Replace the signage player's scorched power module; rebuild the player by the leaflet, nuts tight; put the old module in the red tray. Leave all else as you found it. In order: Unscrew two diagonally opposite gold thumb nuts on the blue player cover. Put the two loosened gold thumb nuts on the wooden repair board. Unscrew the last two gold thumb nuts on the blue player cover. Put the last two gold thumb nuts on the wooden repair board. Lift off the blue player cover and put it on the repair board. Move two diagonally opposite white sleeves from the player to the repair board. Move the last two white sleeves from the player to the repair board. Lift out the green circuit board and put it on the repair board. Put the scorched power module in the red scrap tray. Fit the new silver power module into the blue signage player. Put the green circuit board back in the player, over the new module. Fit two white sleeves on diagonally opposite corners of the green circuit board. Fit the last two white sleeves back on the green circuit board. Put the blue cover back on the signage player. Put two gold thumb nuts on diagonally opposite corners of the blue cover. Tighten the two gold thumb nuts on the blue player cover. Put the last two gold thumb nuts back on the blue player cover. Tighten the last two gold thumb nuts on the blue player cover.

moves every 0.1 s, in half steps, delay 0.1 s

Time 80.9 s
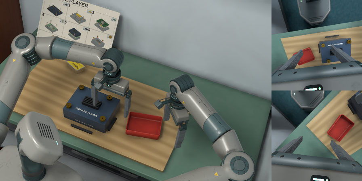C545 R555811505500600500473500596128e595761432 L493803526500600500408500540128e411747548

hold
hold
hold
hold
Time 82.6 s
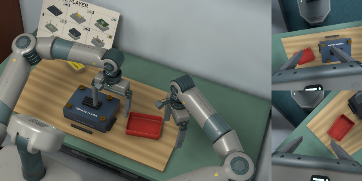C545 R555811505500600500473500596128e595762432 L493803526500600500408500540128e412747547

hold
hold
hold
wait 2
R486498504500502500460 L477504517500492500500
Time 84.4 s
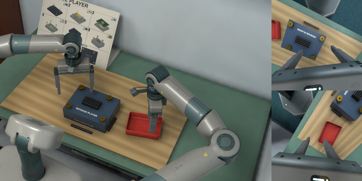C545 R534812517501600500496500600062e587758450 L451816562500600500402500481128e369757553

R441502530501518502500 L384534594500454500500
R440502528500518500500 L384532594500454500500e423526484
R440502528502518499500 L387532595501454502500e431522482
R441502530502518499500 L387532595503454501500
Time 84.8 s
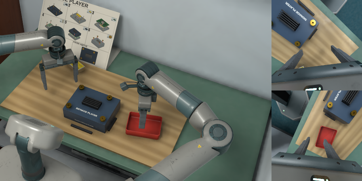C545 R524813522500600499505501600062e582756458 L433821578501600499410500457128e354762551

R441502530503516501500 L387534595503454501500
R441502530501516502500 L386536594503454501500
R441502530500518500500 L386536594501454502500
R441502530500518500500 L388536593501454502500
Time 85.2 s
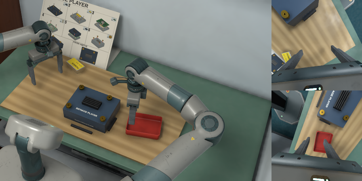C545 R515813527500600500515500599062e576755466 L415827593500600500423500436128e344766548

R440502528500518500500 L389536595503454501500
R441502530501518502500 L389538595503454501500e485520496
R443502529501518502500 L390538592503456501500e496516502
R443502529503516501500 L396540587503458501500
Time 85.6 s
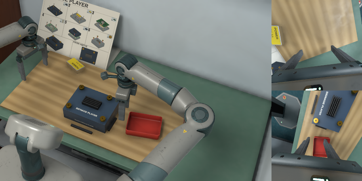C545 R505814532500600500525500597062e569754474 L397833609500600499442500419128e339770546

R442504528502516499500 L407544578503462501500
R442504528502516499500e449492542 L436546552503474501500
R445502529500518500500e450494540 L465546529
R451500523500516500500e454492533 L489540509
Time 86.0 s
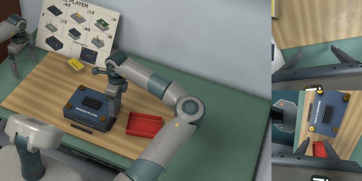C545 R496815537501600500533500594062e561753480 L384841620501600500459500409128e339773547

R460500519501512502500 L498530501
R474500511 L501518497
L501508497
L501500497500500500500
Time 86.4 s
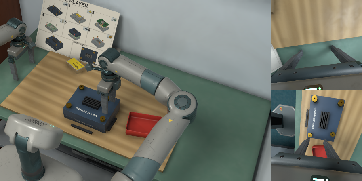C545 R490815540500600500539500592062e555751485 L383846621500600500460500409128e339776547

hold
hold
L501498497
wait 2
L502496495
R502496495 L502494495
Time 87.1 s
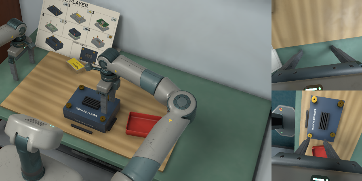C545 R490815540500600500539500592062e555751485 L383846621500600500460500409128e339776547

hold
hold
hold
hold
L512498493
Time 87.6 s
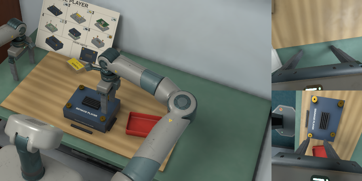C545 R490815540500600500539500592062e555751485 L383846621500600500460500409128e339776547

L523498488
L531498486
L529498485
L526496484
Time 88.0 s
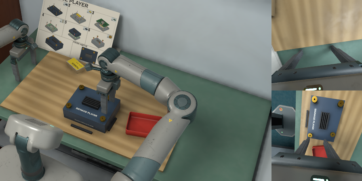C545 R490815540500600500539500592062e555751485 L386846619500600500460500409128e339776547

L523496483
L524496481
L532496473
L543496464
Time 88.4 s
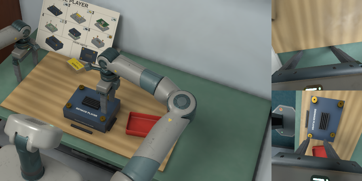C545 R489815540500600500539500592062e555751485 L388846618499600501460500408128e340776547

L555496456
L564496452
L561496456
L560496457
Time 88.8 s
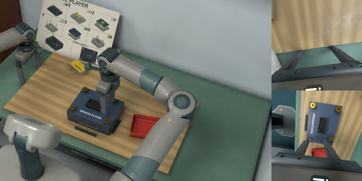C545 R490815540500600500539500592062e555751485 L393846614498600501460501408128e339775547

L558496457
L558496457
L556496458
L553496462
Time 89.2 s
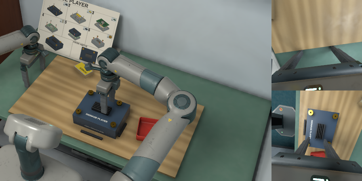C545 R490815540500600500539500592062e555751484 L399846609498600501461501408128e340775547

L549496463e513496505
L543496468
L538496472
L532496477
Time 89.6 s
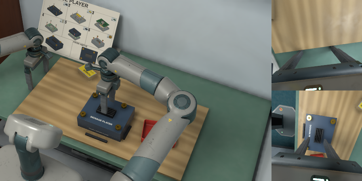C545 R490815540500600500539500592062e555751484 L403846605498600501461501408128e341774548

hold
hold
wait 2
R498506501505500498500 L509492492496504495460
R494514507509500496500 L499484498496504495460
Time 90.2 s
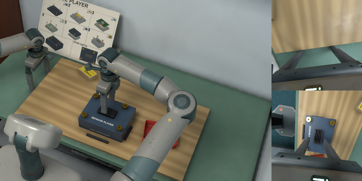C545 R490815540500600500539500592062e555751485 L404846605498600502461501408128e341774548

R495526509511500495500 L494462501498504495460
R496534506509500496500 L492440497498508495460
R499538503 L502424490498526496460
R501540502 L513426481499548498486
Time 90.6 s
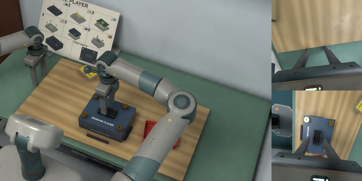C545 R490818541502600505540495592062e555752485 L404842605499600500460500409052e341773548

R502536504 L530430469500564500500
R503532501 L542434457500572500500
R502522499 L551438447500574500500
R501516497 L555444441500576500500e522474506
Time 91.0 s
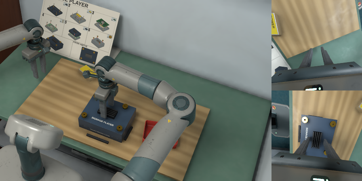C545 R489824542503600506539494592062e555756486 L407831601500600500435500424038e341769547

R501508497 L560450437500576500500e525474507
L561456436500576500500
L563460435498576501500
L562466433498576501500
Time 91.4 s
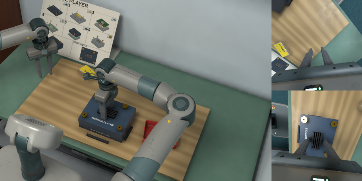C545 R489827542503600506539494592062e555757487 L416823592501600501410501457038e343765548

L560472439500576500500
L554478444500576500500
L546484451500576500500
L537488460500572500500
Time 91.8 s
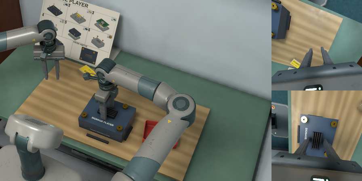C545 R489827542503600506539494592062e555757487 L426819583500600500400500497038e348763549

L526492474500552500500e520498506
L512496484500530500500e512496503
L506496493
hold
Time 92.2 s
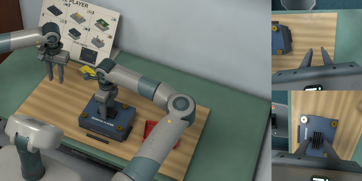C545 R489827542503600506539494592062e555757487 L430817578500600500404500529038e351762550

hold
hold
R501498497500500500467
hold
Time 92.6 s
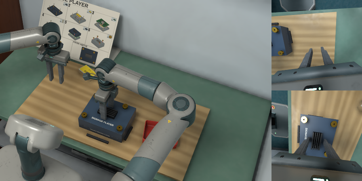C545 R489827542503600506539494592062e555757487 L430817578500600500405500531038e351762550

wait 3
R502494499
R501490497
R499490492
R498488486
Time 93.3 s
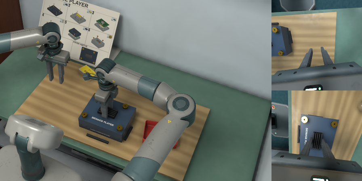C545 R489827542503600505539494592040e555757487 L430817578500600500405500531038e351762550

R494488476
R492488471
R490488472
R490488478
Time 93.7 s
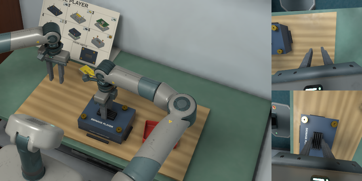C545 R488827539503600505539494592040e556756486 L431817578500600500405500531038e351762550

R493488484
hold
L500498496
hold
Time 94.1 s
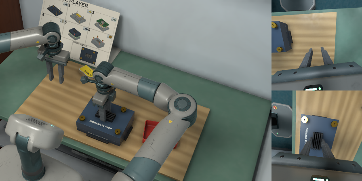C545 R487827537503600505539494592040e556756486 L431817578500600500405500531038e351762550

R501488497
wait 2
R501490497500500500500
R502492499496500502500
R503494501495500502500
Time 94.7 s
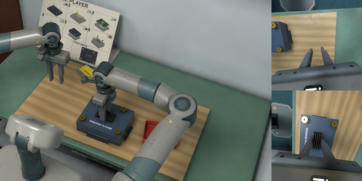C545 R487827537503600505539494592040e556756486 L430817578500600500405500531038e351762550

R503494501495500502500
R503494501495500504500
R503494501495500502500
R502496499
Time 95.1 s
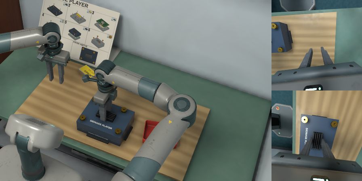C545 R488828538501600501539499592040e556757486 L430817578500600500405500531038e351762550

R501496497
R501496497
R501498497
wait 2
R501498497502500499514
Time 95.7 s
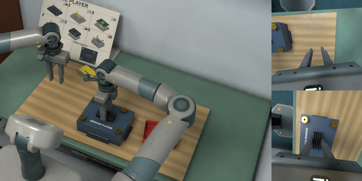C545 R488828538500600500539500592040e555758487 L430817578500600500405500531038e351762550

hold
hold
R501500497
R501490497 L507498495
